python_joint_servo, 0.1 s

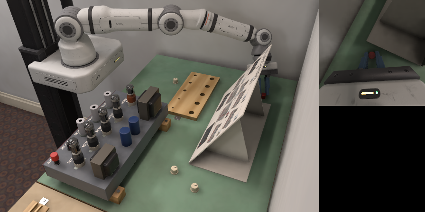R joints -23 84 26 -34 70 96, 821 194 24, 26 -46 -85, -87 -49 0, 21. Torso joints 534. Base. Camera 902 -896 795, -36 69 -62, 90 42 -6
arm.servo_j([-0.401, 1.473, 0.448, -0.599, 1.214, 1.671])
arm.gripper.move(0.021)
torso.move(0.534)
base.move(0.000, 0.000, 0.000)

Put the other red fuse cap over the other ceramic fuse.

arm.servo_j([-0.403, 1.430, 0.505, -0.602, 1.204, 1.681])
arm.gripper.move(0.014)
